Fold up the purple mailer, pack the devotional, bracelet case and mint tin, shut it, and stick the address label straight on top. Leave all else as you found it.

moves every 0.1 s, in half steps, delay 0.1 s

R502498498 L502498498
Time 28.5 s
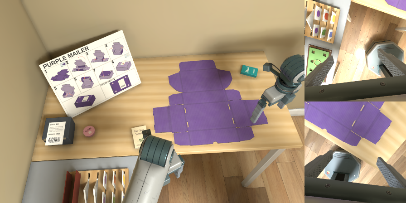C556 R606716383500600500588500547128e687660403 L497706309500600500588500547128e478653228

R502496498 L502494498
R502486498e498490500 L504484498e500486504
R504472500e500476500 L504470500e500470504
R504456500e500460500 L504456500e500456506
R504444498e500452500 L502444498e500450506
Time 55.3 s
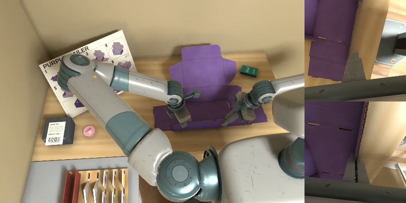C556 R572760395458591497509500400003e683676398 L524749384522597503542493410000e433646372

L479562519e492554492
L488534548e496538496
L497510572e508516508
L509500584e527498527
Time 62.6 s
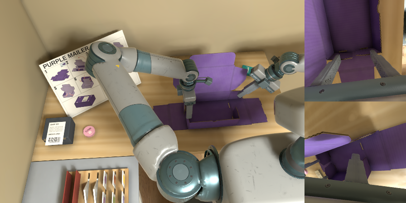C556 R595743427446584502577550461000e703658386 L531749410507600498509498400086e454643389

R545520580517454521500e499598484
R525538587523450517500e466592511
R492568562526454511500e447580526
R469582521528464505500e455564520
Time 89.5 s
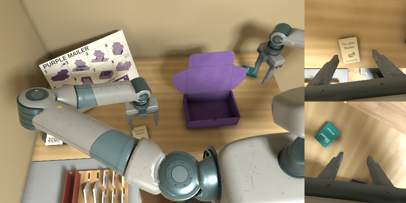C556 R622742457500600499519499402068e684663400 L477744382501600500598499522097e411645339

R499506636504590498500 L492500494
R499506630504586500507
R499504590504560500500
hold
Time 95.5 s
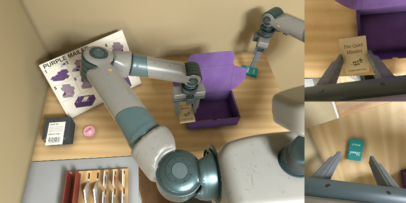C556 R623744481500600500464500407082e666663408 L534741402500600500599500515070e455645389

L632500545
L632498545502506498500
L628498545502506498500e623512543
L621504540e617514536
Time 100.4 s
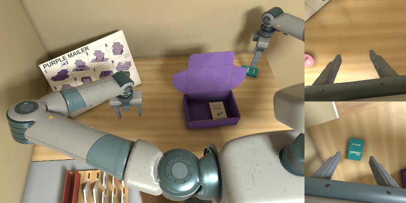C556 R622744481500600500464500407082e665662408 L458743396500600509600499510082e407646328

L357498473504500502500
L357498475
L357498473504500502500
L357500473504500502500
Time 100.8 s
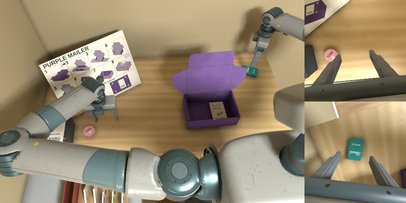C556 R622744481500600500464500407082e665662408 L432744392500599510600499509082e403649309

L365498475
L407498483
hold
hold
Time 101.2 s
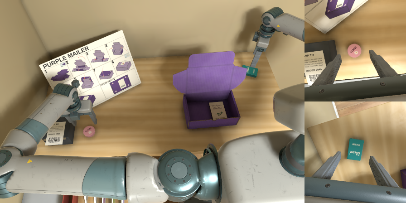C556 R622744481500600500464500407082e665662408 L413744388500599512600499509082e403650300

hold
hold
hold
hold
hold
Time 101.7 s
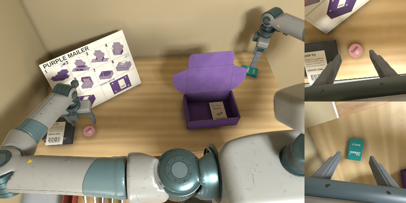C556 R622744481500600500464500407082e665662408 L413744388499599512600500509082e403650300

hold
L504496498
L506496498
hold
hold
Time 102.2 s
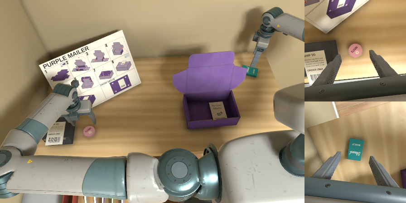C556 R622744481500600500464500407082e665662408 L414744388499599512600500509082e403650300

hold
R502532498
R502564498500500500497
R502590496
R502590498
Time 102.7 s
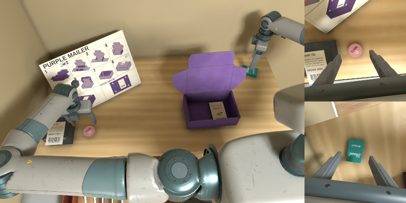C556 R622753481500600499464499407079e663667408 L414744388499599512600500509082e403650300

R504580498
R502562498502502500494
R502540498
R502522498502500500497
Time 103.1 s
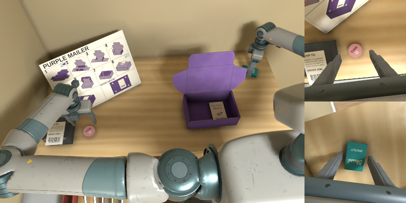C556 R623766481500600500464500407073e660674408 L414744388499599512600500509082e403650300

R500508498
R500502498500500500500
hold
R502498498500500500494
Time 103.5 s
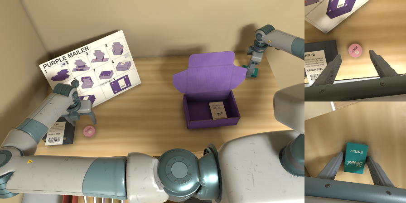C556 R622767481500600500464500407070e659675408 L414744388499599512600500509082e403650300

hold
R502496498500500500494
hold
R502498498500500500494
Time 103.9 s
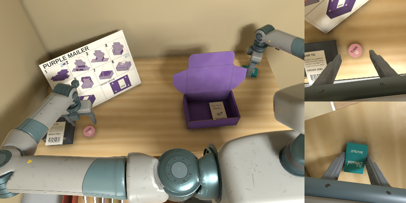C556 R623767481501600500464500407058e659675408 L414744388499599512600500509082e403650300

hold
R502498498500500500494
hold
R502496498
R502484498
R502466498500500500504
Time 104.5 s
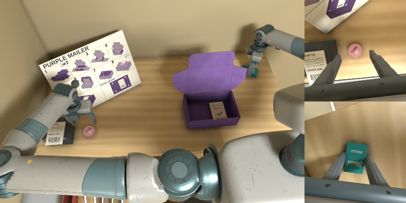C556 R623766481501600500464500407054e659674408 L414744388499599512600500509082e403650300

R500440498
R500422496
R502424496
R502436496500500502500
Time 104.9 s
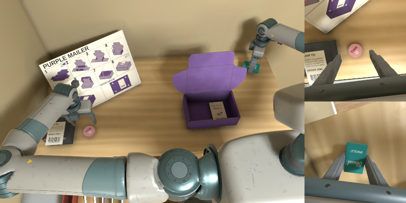C556 R622755481501600500464500407054e663668408 L414744388499599512600500509082e403650300

R502462498
hold
hold
hold
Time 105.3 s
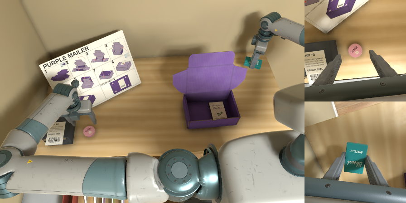C556 R622750481500600500464500407054e664666408 L414744388499599512600500509082e403650300

R501468460500496500500
R501442420500490500500
R504440384500486500500
R505462364500486500500
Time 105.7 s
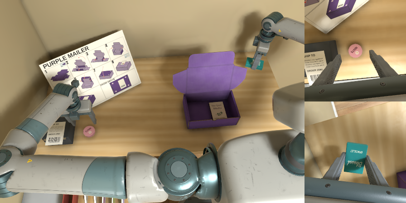C556 R622743470501600501468501405054e675661404 L414744389499599512600500509082e403650300

R503486354498486500500
R501496354498486502500
R495500356496486502500
R485500361496486502500
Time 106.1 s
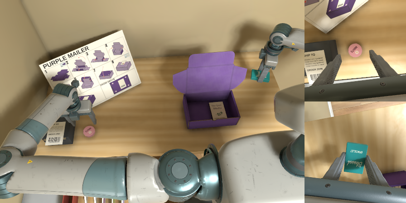C556 R622741448501600501476502403054e688660397 L414744388499599512600500509082e403650300

R454498378496484500500
R420498399498484500500
R391500418498484500500
R377500429498486500500e420512551
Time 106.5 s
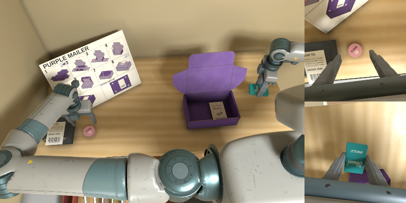C556 R610741426501600500486501401054e689662396 L414744388499599512600500509082e403650300

R370500443498486502500e400512556
R366498453500486502500e390510556
R363498461500486502500 L502496498
R361498465500486502500
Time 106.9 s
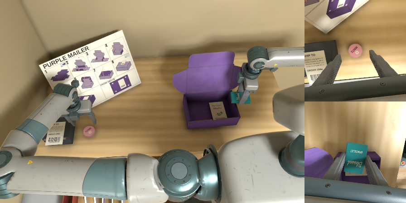C556 R586741417501600500495500400054e670664406 L414744388499599512600500509082e403650300

R361498465500486502500
R361498465500486500500
R365500467502486500500
R373506469502486502500
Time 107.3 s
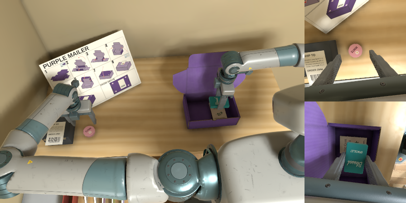C556 R561742411501600500504500400054e645667413 L414744389499599512600500509082e403650300

R403528474500488502500
R439552484
R474570491
R494576498
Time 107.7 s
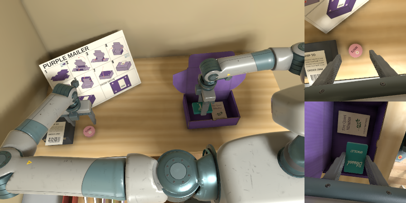C556 R547749408501600499509499400054e631672413 L414744388499599512600500509082e403650300

R502576498502500502500
R502574498
R502558498
R502542498
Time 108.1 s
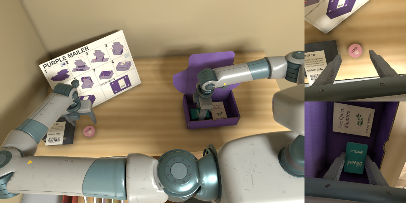C556 R547762408500600500509500400054e631679411 L414744389499599512600500509082e403650300

R502522500
R502512498500500500513
hold
hold
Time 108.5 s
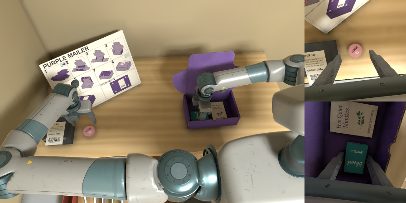C556 R547766408500600500509500400067e630682410 L414744388499599512600500509082e403650300

hold
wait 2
R502452498
R502406498e501440518
R500372500
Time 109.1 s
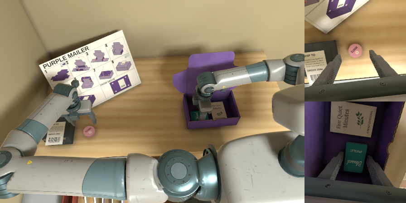C556 R547759408500600500509500400067e631678411 L414744389499599512600500509082e403650300

R510374498
R552410504496500502500
R600450512492500504496
R635480517488500506500
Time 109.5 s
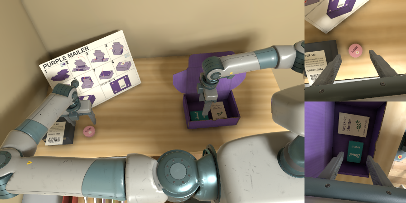C556 R554742409499600498509498400067e640667413 L413744388499599512600500509082e403650300

R647488519488500506494
R647490517488502506496
R643490517488502504495
R641490517488502504500
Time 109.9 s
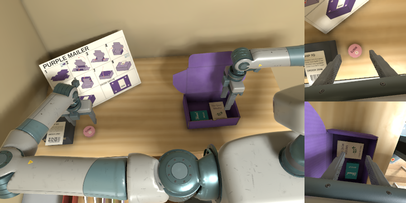C556 R580740413495599491508491401056e667666407 L414744389499599512600500509082e403650300

R641488521488500504496
R631478539488500504500
R618468562488500504500e571470463
R603458582488500504500
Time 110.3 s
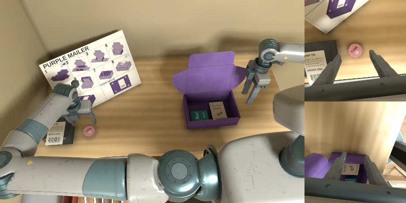C556 R601738418493599484509485401052e684665399 L414744388499599512600500509082e403650300

R585456595488500506500
R546460606488502506500
R510470606490502504497
R491482576494500502500
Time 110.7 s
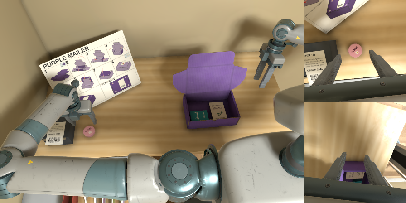C556 R614730438489596475509476403049e686659399 L414744388499599512600500509082e403650300

R491490538
hold
hold
hold
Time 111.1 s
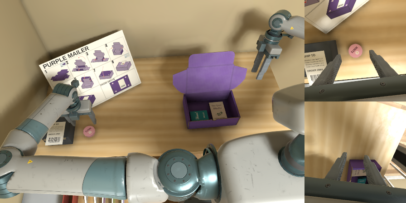C556 R613729443489596474509475403049e682659401 L414744388499599512600500509082e403650300

hold
hold
hold
hold
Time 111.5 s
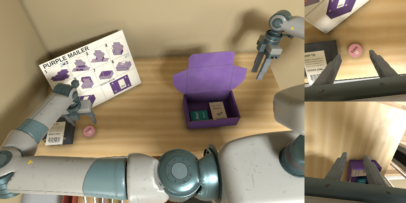C556 R613729443489596475509476403049e682659401 L414744389499599512600500509082e403650300

hold
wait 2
R504500500
hold
hold
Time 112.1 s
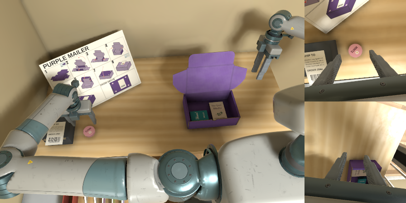C556 R613729443489596475509476403049e682659401 L414744388499599512600500509082e403650300

hold
L502530498
L502564498
L502590498e500506542
L500592500502500500496e500502546
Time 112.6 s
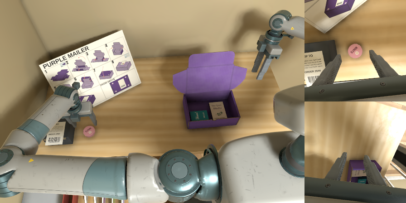C556 R613729443489596475509476403049e682659401 L414751388499599512600500509082e403651304

L500578500e507510540
L502558498502500500494
L502536496
L502518498500500500497
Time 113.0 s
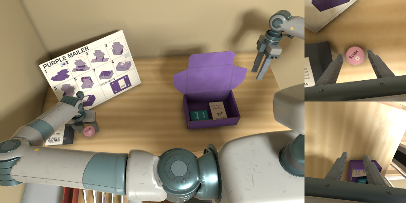C556 R613729443489596475509476403049e682659401 L414765388499599512600500509073e403653309

L502506500
hold
L502498498
L502496498502500502494
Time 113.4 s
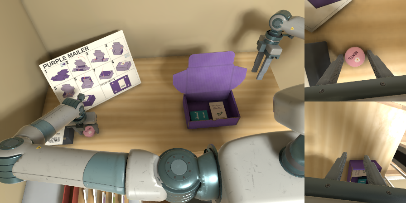C556 R613729443489596475509476403049e682659401 L414767389499599512600500509070e404653310

hold
L502496498500500500494
hold
L502498498500500500494
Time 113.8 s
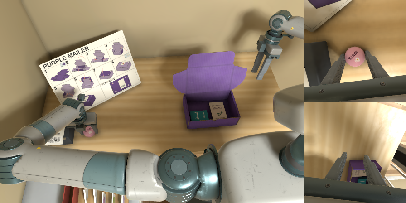C556 R613729443489596475509476403049e682659401 L414767389499599512600500509058e404653310

hold
L502498498500500500494
hold
L502496498
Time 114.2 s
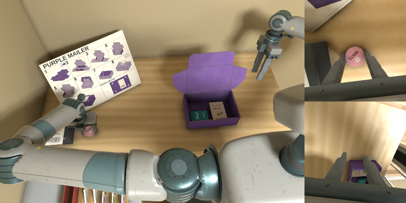C556 R613729443489596475509476403049e682659401 L414767389499599512600500509055e404653310

L502482498
L502464498
L502438498
L502422498
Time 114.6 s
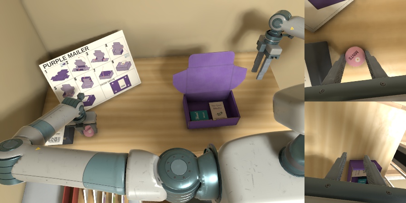C556 R613729443489596475509476403049e682659401 L414763389499599512600500510055e403652307

L502422498
L502438498
L502462498
hold
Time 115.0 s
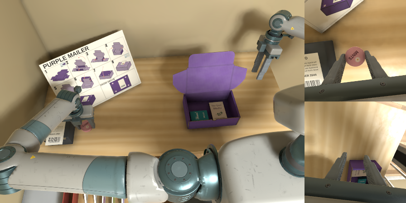C556 R613729443489596475509476403049e682659401 L414751388499599512600500509055e403651302

hold
hold
L540466509
L581440519
